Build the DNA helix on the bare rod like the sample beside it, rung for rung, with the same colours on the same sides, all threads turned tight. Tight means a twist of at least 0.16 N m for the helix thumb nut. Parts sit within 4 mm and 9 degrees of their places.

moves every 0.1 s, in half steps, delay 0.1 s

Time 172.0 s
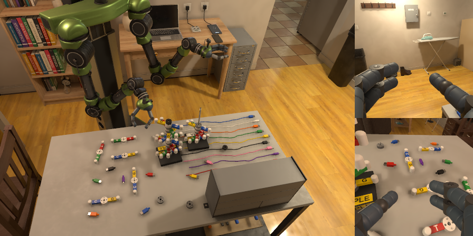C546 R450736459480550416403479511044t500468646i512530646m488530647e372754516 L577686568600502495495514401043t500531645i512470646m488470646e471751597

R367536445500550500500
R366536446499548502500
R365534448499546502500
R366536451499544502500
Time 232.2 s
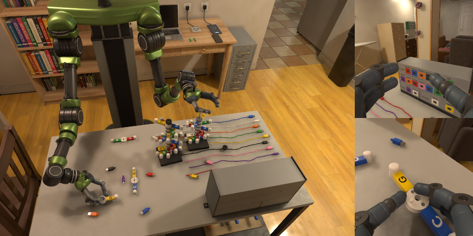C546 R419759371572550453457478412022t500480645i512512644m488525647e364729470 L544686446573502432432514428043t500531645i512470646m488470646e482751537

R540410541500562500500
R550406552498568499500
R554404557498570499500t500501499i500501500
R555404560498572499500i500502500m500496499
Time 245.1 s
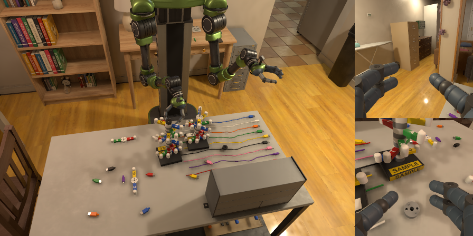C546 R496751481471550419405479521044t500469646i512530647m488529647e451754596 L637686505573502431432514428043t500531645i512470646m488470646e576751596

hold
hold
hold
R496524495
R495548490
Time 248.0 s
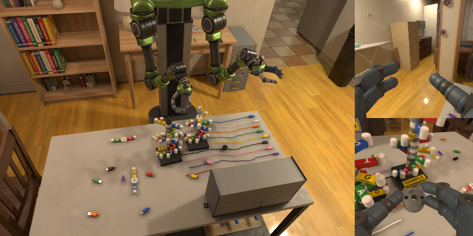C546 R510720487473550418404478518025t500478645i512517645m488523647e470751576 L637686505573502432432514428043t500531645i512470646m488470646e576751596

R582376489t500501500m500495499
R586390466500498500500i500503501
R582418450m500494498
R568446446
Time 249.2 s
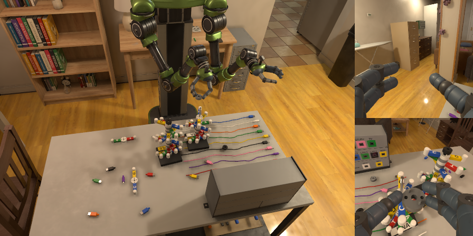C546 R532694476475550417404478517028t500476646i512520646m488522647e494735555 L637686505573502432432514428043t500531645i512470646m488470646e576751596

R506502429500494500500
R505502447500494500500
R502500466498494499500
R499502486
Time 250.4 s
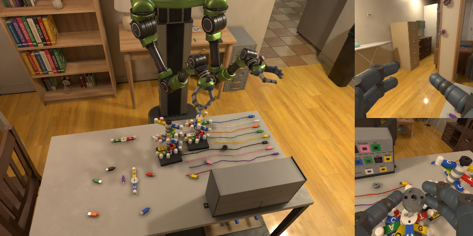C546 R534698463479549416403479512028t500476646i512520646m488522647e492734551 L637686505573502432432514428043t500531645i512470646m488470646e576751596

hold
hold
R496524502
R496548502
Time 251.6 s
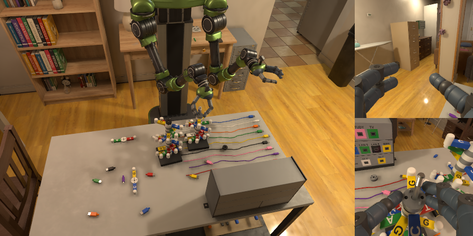C546 R534713462478549416403478512028t500476646i512520646m488522647e486741558 L637686505573502432432514428043t500531645i512470646m488470646e576751596

hold
R499500502
hold
Rt500502499m500497499 L494500501
R497498501t500501500m500499500 L474512496503508499500
R497496501t500499500i500501500m500501500 L446528488506516499500
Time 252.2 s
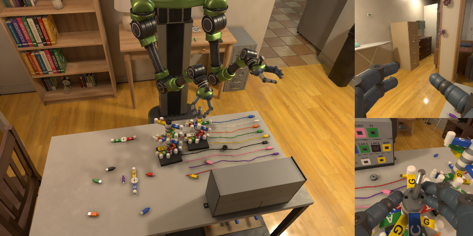C546 R534714463479549416403479512028t500477645i512520646m488523647e485741558 L637686505573502431432514428043t500531645i512470646m488470646e575751597

R497494501t500497500i500503500m500502500 L414548480511528497500
R498492503t500499500i500501500m500500499 L391560475514538497500
R499476506t500498500i500502500m500501500 L377566474517546496500
R501458514t500494500i500508500m500506500 L371566477517550496500
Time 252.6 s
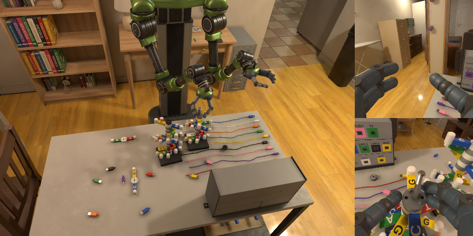C546 R534713463479550416403478512031t500475645i512521646m488524646e486740558 L622695501560506420421519442043t500531645i512470646m488470646e569753603

R506446539 L369564481517552496500
R508446564 L367562484518552497500
R479448569487506502500 L365556487518554497500
R442448556475510503500 L363552491518554497500
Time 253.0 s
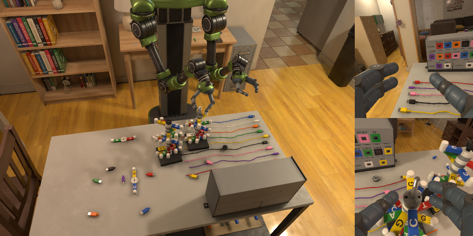C546 R535704470479549416403479512043t500469645i512529646m488530647e490739559 L599706497534514407408526470043t500531645i512470646m488470646e564754608

R401456528467514503500 L360548494518552497500
R376462504467514503500 L358544495517550496500
R361470485472514504500i500501500 L356540498517550496500
R358474476474512505500 L355536500517548496500
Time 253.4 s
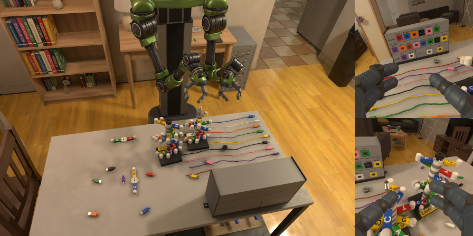C546 R518697474472533410405480523044t500469645i512529646m488530647e480745565 L574715496505523403404529502043t500531645i512470646m488470646e563754609

R359480474476510504500 L355532503517544496500
R358484472479508504500 L355528503515542498500
R358486472480508502500 L355526503514540497500
R359488470483508501500 L354524502513538498500
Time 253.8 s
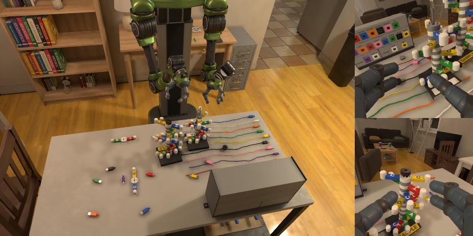C546 R494693469466520408407482531044t500469645i512530646m488530647e468749568 L548721496480533407409530530043t500531645i512470646m488470646e562754606

R360490473485508502500 L353522499511534497500
R359492474485506502500 L352520496511532497500
R357492480486506503500 L352520493510530499500
R357490485487506502500 L353520492510528499500
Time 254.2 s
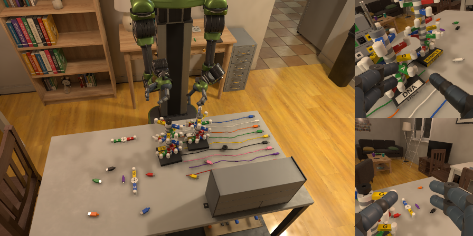C546 R469691463462511408408484536044t500469645i512530646m488530647e458751571 L522726495463539416418529549043t500531645i512470646m488470646e559753599

R357488492490504501500 L353522487508526498500
R358486498490504501500 L353520483508524498500
R360484503 L355522477507522500500
R365482509494504501500 L356524471507520500500
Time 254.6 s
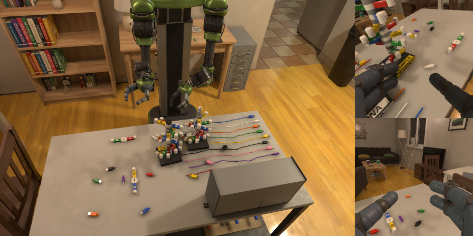C546 R444689462460505408409486539044t500469645i512530646m488530647e451752573 L496730493451544425427526563043t500531645i512470646m488470646e553750590

R383482511 L358526464506518499500
R408486512496502500500 L361528459506516499500
R445490509 L364530454504516500500
L368534447504514500500
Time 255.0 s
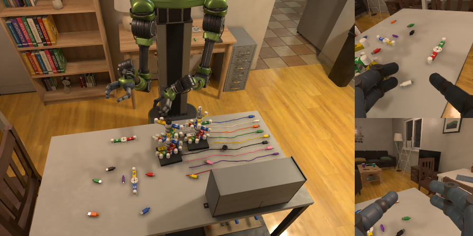C546 R424687463459503409409487540044t500469645i512530646m488530647e445751571 L470735486444548432434524571043t500531645i512470646m488470646e543745579

L371538439504512500500
L374540434503510499500
L380546429503510499500
R501498503 L390552428502508501500
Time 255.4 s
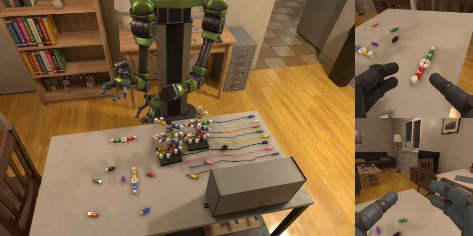C546 R422686463459502409410487540044t500469645i512530646m488530647e445751571 L447742476439549438440523577043t500531645i512470646m488470646e531735566

L411556434502506501500
L438554448502504501500
L468538468
hold
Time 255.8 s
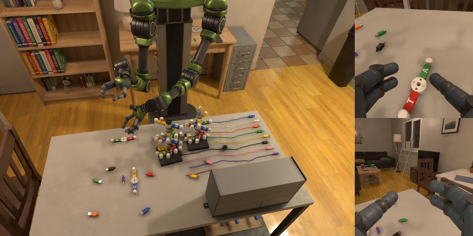C546 R422687463459502409410487541044t500469645i512530646m488530647e445751571 L431752465437550441443521579043t500531645i512470646m488470646e523723556

hold
hold
hold
hold
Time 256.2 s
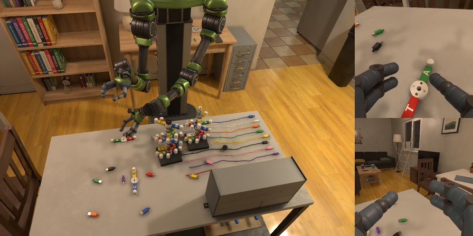C546 R422686463459502409410487541044t500469645i512530646m488530647e445751571 L431753464437550441443521579043t500531645i512470646m488470646e523723556

hold
R503498502 L503496499
hold
L503496499
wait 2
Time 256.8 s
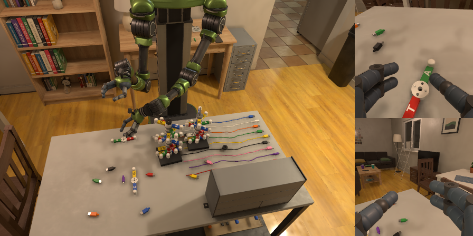C546 R423687463459502409410487541044t500469645i512530646m488530647e445751571 L431753463437550441443521579043t500531645i512470646m488470646e523723556

hold
L493522503
L485546502498502499500
L485560502
L492554502
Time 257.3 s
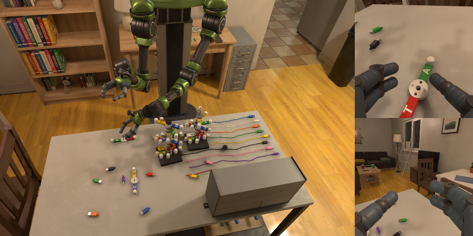C546 R423687463459502409410487541044t500469645i512530646m488530647e445751571 L429759463437550441444522580043t500531645i512470646m488470646e521721555

L498542503
L500530504t500496500i500503500m500504500
L501516503t500495500i500504500m500505500
hold
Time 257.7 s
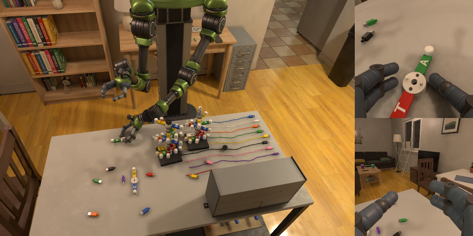C546 R423686463459502409410487541044t500469645i512530646m488530647e445751571 L428766463437550441444522580038t500528645i512472646m488473646e520719554

Lt500496500i500504500m500505500
L502498504t500496500i500504500m500505500
hold
Lt500495499i500503500m500504499
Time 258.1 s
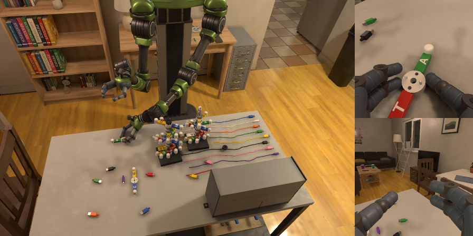C546 R423687463459502409410487541044t500469645i512530646m488530647e445751571 L428766463437550441444522580030t500524645i512477646m488477647e520719554

Lt500484494i500511497m500512496
Lt500475489i500518494m500520493
L502486501t500479491i500514495m500519493
L502472501t500485495i500507498m500520494
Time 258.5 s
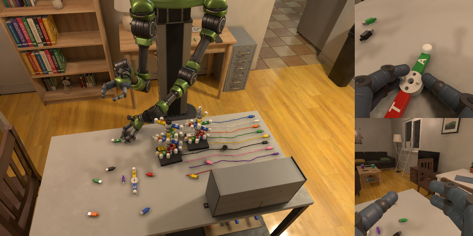C546 R423687463459502409410487541044t500469645i512530646m488530647e445751571 L428766464437550441444522580017t500516642i512491642m488473647e521720554

L503446502499494502500t500493498i500498501m500519494
L509426505500486500500t500497500i500494503m500517496
L527406510500468500500t500499500i500492503m500515496
R502496504 L551396512500452500500t500500501i500492503m500512497
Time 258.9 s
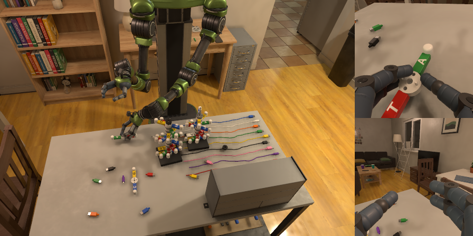C546 R423687463459502409410487541044t500469645i512530646m488530647e445751571 L430755464441550437438522575021t500519644i512488644m488475647e522724558

L577396519499440502500t500500501i500493502m500509498
L596400524499436502500
L604406529499434502500i500497501m500506499
L611412530499434502500t500498499i500497501m500505499
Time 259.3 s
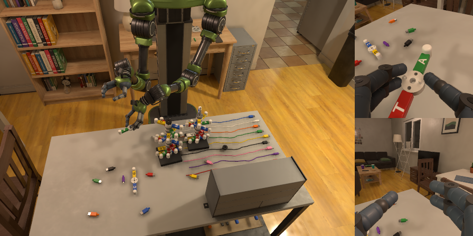C546 R423686463459502409410487540044t500469645i512530646m488530647e445751571 L445738467468550420415522548027t500523646i512481646m488477647e526735569

L611414533500436500500m500504499
L609416536498436499500t500499499i500498500
L608414538498436499500t500498499m500505499
L607414540498434499500t500495498i500502499m500507498
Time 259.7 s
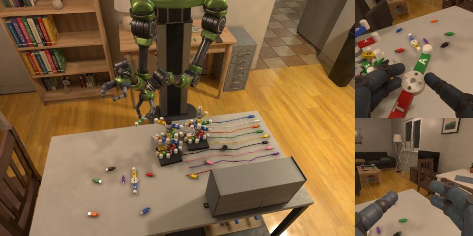C546 R423686463459502409410487541044t500469645i512530646m488530647e445751571 L465723472500550413403522513028t500523645i512479646m488477647e528739575

L606412541500434500500t500491498i500504499m500509498
L604412540500432500500t500488496i500507498m500511496
L603410539500430500500m500512496
L602410532500428500500t500491497i500503499m500511496
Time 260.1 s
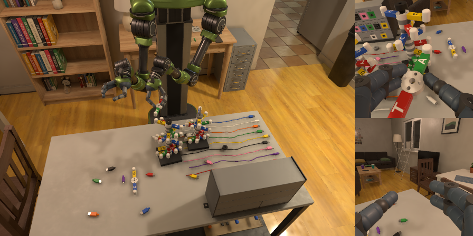C546 R423686463459502409410487541044t500469645i512530646m488530647e445751571 L484708479533550420406521475023t500520644i512485644m488476647e524737575

L603416519501428498500t500494499i500500501m500511497
L605424501501428498500t500496500i500498501m500510498
L610444474501432498500
L610464450501440498500t500497499i500497500m500508498
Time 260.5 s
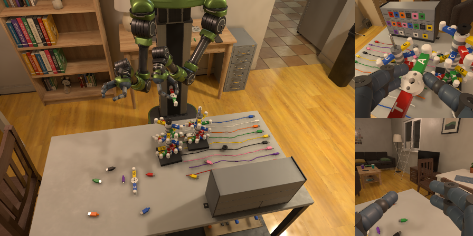C546 R423686463459502409410487541044t500469645i512530646m488530647e445751571 L503695481563550441424521438024t500521645i512484645m488476647e518729567

L599484441501454498500t500497499i500497501m500507498
L577496447499470497500t500498500i500496501m500506499
R502498504 L546500467498484499500t500499500m500505499
L522500488
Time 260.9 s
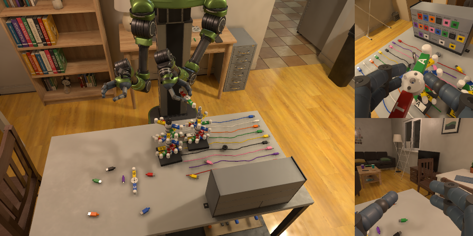C546 R423686463459502409410487540044t500469645i512530646m488530647e445751571 L517694472575550456440522423027t500523646i512480646m488477647e521724559

L506498499i500498500m500504499
hold
Lm500503499
L506500499t500497499m500505499
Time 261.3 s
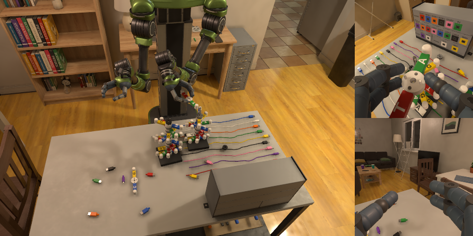C546 R423686463459502409410487541044t500469645i512530646m488530647e445751571 L518694471575550457441522422028t500523646i512479646m488477647e521724558

L527500486500502500500t500496499i500501500
L551502470500504500500t500495498i500502500m500506498
L570504458500506500500m500507498
L574504456500506500500
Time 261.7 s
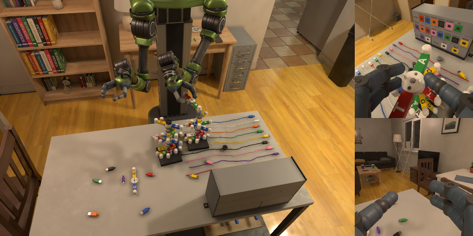C546 R423686463459502409410487541044t500469645i512530646m488530647e445751571 L524694467574550455439522424027t500522645i512480646m488477647e525725556

L558502467500506500500i500501500
L539500479500506500500t500495499i500501500m500508498
L519504493i500502500
L508506498
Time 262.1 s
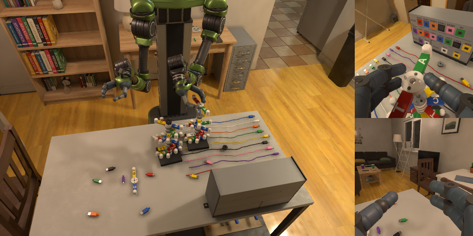C546 R423686463459502409410487541044t500469645i512530646m488530647e445751571 L532695462573550453437522426026t500522645i512481646m488477647e530725554

L503510502i500501500m500507498
L501510503t500496499i500499500m500506498
L501510503t500498499i500498500
L501506503t500498500i500497500m500505499
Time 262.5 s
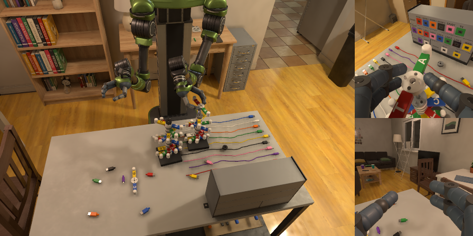C546 R423686463459502409410487541044t500469645i512530646m488530647e445751571 L533697461573550453437522426026t500522645i512481646m488477647e530726555

L501506503t500498500m500504499
L502506504t500495499i500501500m500507499
Lt500493498m500508498
hold
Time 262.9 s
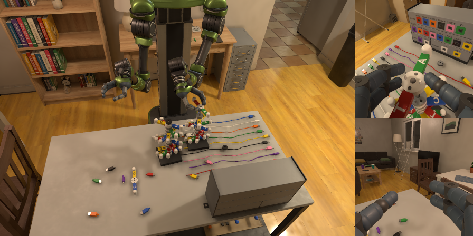C546 R423686463459502409410487541044t500469645i512530646m488530647e445751571 L533698462573550453437522426027t500522646i512481646m488477647e531727556

Lt500495499m500506499
Lt500497499i500499500
Lt500498499m500505498
Li500498501m500505499
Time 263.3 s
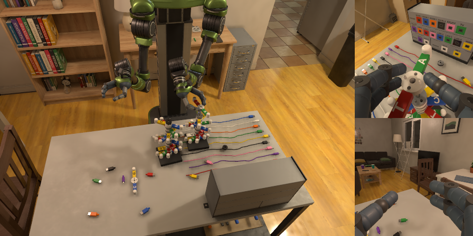C546 R423686463459502409410487541044t500469645i512530646m488530647e445751571 L533698462573550453437522426027t500522645i512481646m488477647e531727556

Lt500499500m500504499
Lt500496499i500500499m500506498
Lt500494499i500502499m500508498
Lm500507498
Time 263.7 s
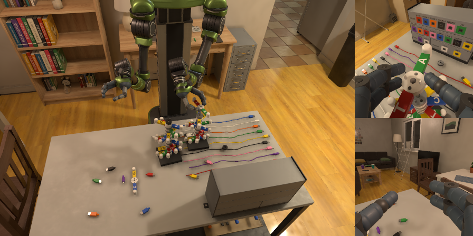C546 R423686463459502409410487541044t500469645i512530646m488530647e445751571 L533698462573550453437522426027t500523646i512480646m488477647e531727556

Lm500507498
hold
Lt500496499m500506499
Lt500497499i500499500m500505499
